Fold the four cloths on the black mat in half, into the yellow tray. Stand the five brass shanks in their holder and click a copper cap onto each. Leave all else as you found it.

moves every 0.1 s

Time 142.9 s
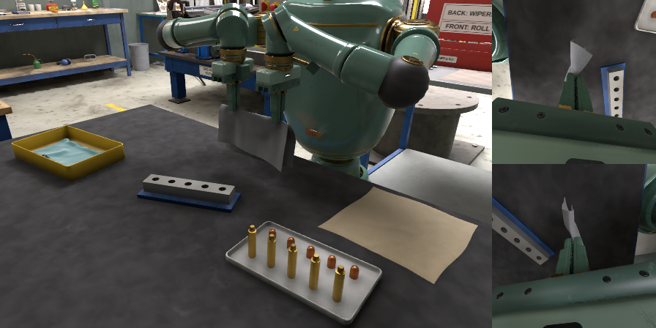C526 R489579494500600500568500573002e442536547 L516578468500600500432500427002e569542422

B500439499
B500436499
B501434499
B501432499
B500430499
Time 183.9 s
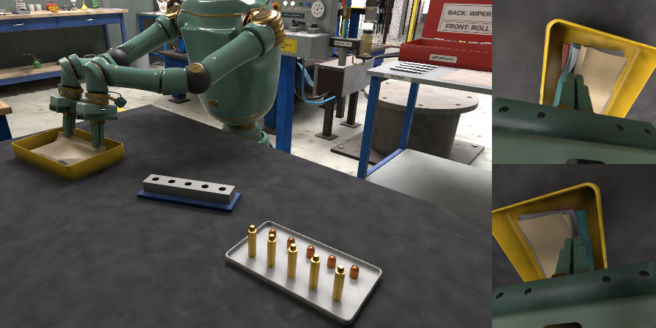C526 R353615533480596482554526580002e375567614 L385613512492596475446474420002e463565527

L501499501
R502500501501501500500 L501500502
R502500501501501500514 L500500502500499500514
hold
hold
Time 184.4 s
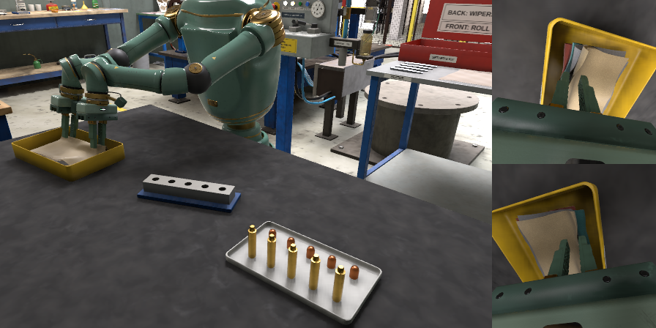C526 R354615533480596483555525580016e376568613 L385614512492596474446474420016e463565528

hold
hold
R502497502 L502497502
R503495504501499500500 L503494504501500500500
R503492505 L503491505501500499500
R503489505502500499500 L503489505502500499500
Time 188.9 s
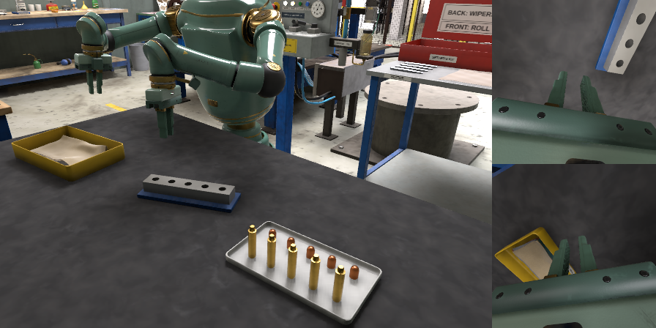C526 R367588572491599495577511563016e357553641 L446595487499599489472490405025e515560500

R508492525502505498500e494491518 L542497480503494500500
R509492525501506497500 L543497481502494500500
R509492526501506497500 L542498481502494500500
R508491526501506498500 L542497480502494500503
R508491525501506498500 L542497480502494500500e531494505
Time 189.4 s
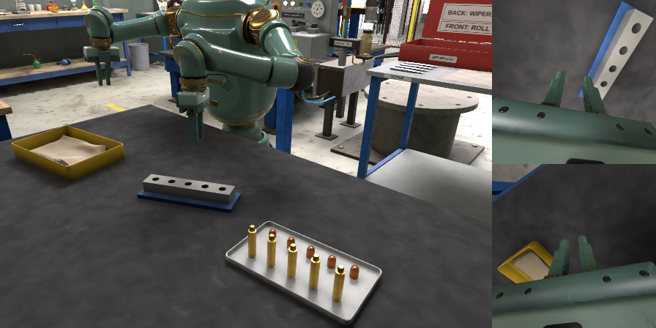C526 R372584585494600497583507555016e354548651 L468594476499600494482494402029e535556501

R508492525502506497500 L542497480502494499500e529494506
R508492525502505497500 L541498480502494499500
R508492525501505498500 L541497480502494500500
R509491525501506498500 L542497481502495500500
R508492524501506497500 L540497482502495500503
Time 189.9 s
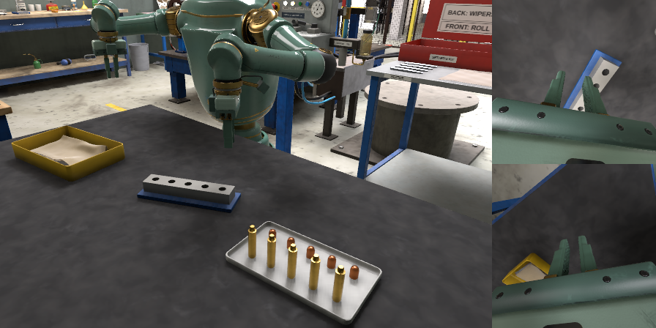C526 R376580598497600499589503546016e353543662 L490593466500600498492498400029e549552505

R507493521501505498500 L535497483502495500500
R505495517501504498500 L528498487501496500500
R504496512 L519499492501497499500
R502497506 L510499496
R501499502
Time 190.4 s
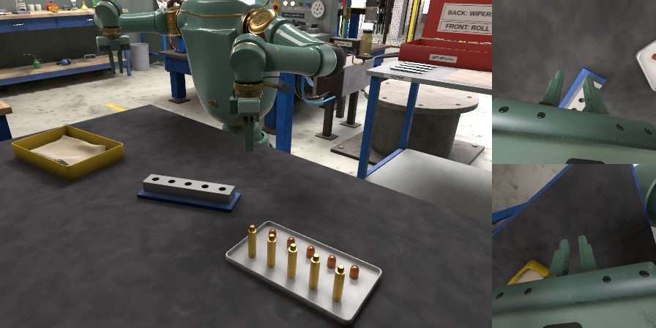C526 R378578604500600500591500542016e353540669 L501593460501600500498500400032e555548507

L501499499
hold
hold
B500501499
B499505497
B497511493
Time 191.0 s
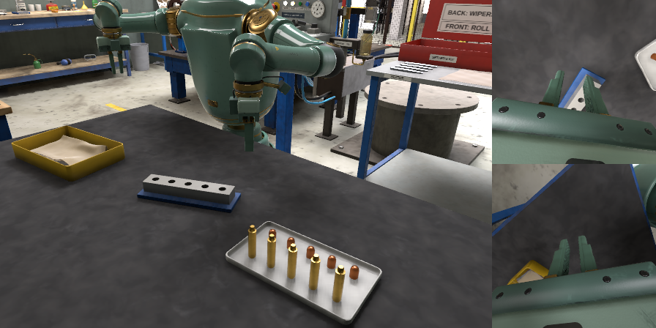C526 R378578604500600500591500542016e354540669 L500592460501600500498500400032e555548506

B496517490
B495523487
B494529483
B493535480
B493540477
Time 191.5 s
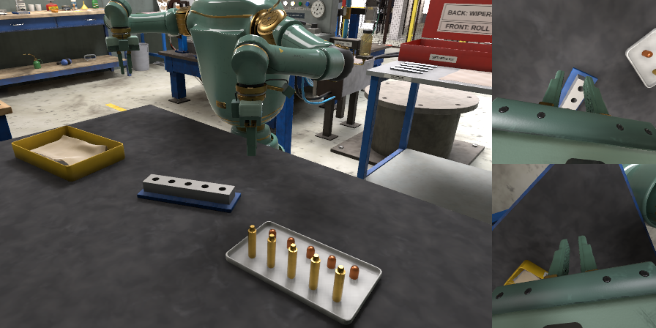C526 R388578603500600500593500537016e367540669 L502592453501600500492500400032e560548496

R501499500 B492544474
B491548472
B490551471
B490554469
B489556467
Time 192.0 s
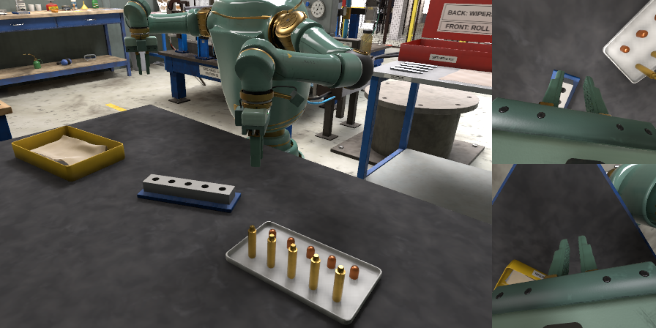C526 R406578599500600500596500527016e392540667 L505592438501600500482500402032e566548475

B489558466
B489559466
B489559466
B489558467
B489557467
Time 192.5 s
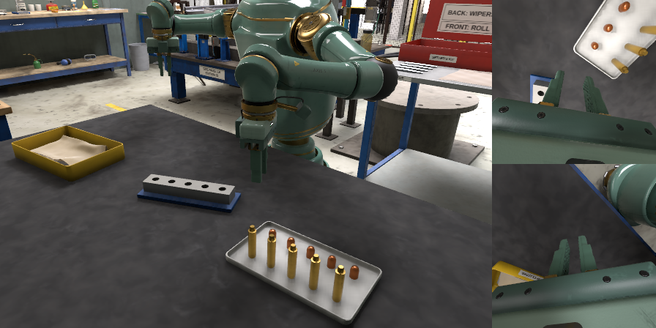C526 R428578592500600500599500515016e422540662 L506593420501600500470500405032e571548450

B490555468
B490552469
B491549472
B491546474
B492542476
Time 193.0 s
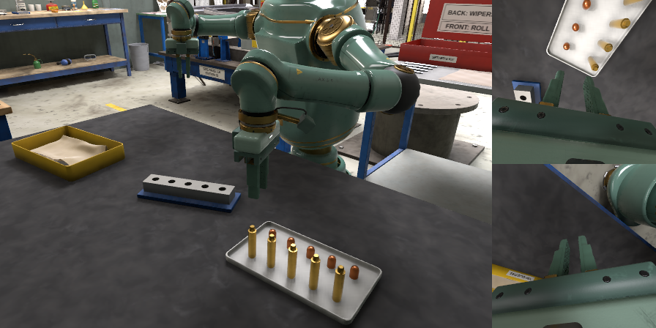C526 R446578584500600500600500504016e448540654 L504592404501600500460500408032e572548427

B493537478
B494531482
B494526485
B496520488
B497514492
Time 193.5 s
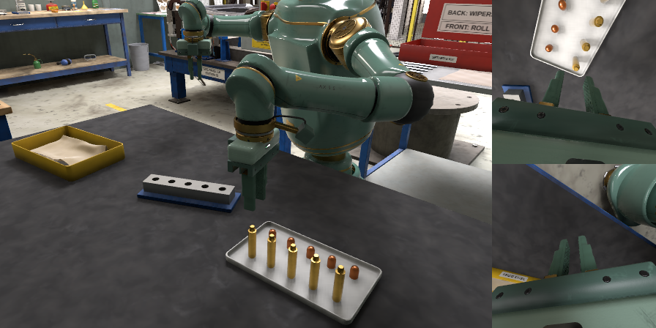C526 R456578578500600500600500498016e462540648 L503593395501600500454500411032e572548414

B498508496
hold
L501499501
hold
hold
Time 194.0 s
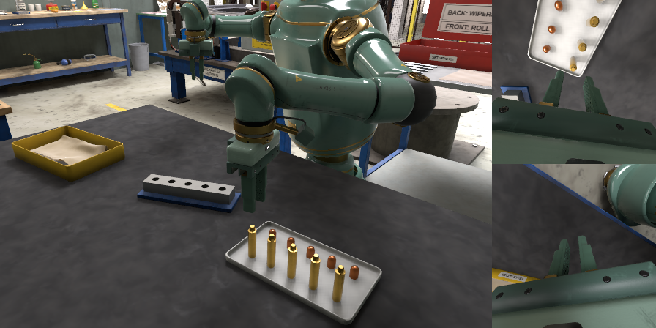C526 R457578578500600500600500497016e464540647 L503593394501600500453500411032e572548412

hold
L500502501
L500505501
L499510501
L498515501500500501500
L499520501
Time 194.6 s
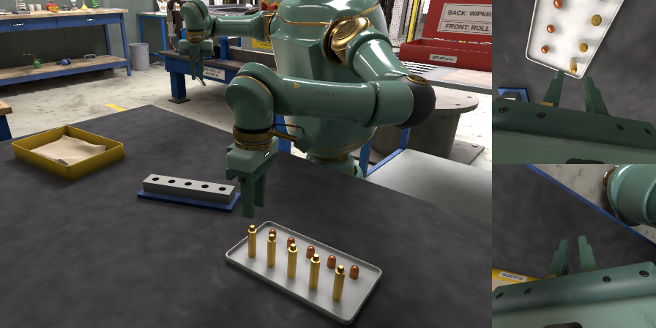C526 R457578578500600500600500497016e464540647 L502597395500600500454500411032e572550412

L499523501
L499523501
L500523501
L501521500
L501518500
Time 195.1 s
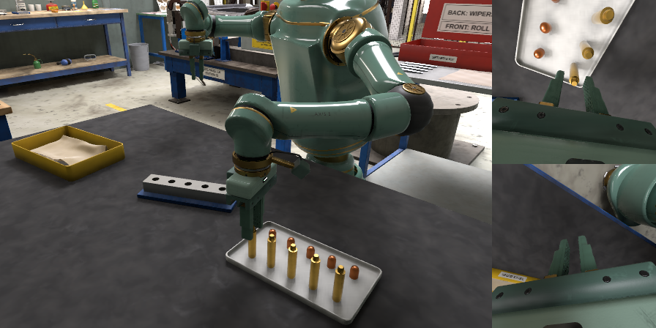C526 R457578578500600500600500497016e464540647 L502609395500600500454500411032e573554413

L500512500
L500507500
L500503500
hold
hold
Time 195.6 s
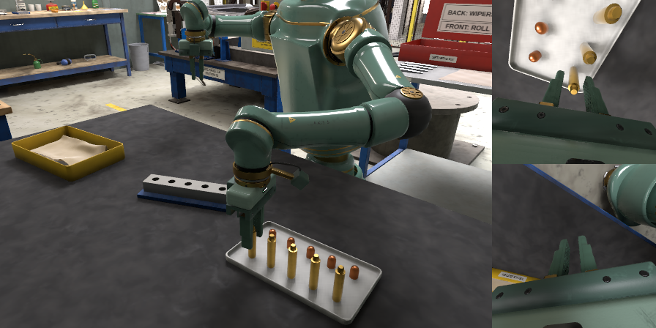C526 R457578578500600500600500497016e464540647 L502613395500600500454500411032e572555413

L501499501500501500468
hold
hold
L500500500
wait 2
L500495500
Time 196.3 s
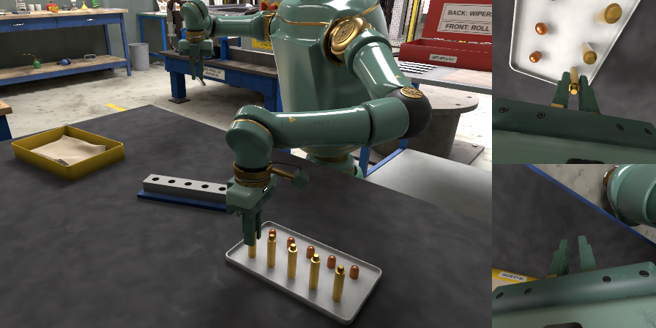C526 R457578578500600500600500497016e464540647 L502613395500600500453500412015e573555413

L500489500
L500478500
L499470502500499500500
L493467509
L485471517
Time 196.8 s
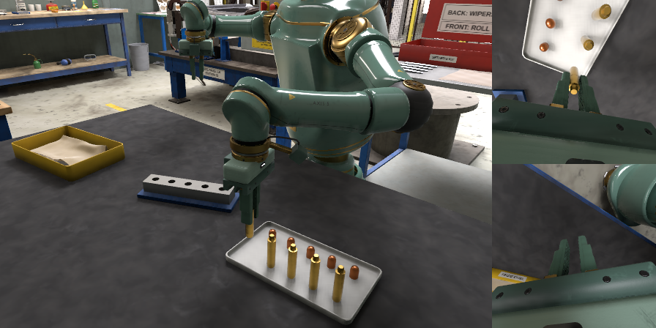C526 R457578578500600500600500497016e464540647 L500600397500600500454500411015e572552413

L477483526
L471494531
L469499533
L469499533
L470499533500500501500
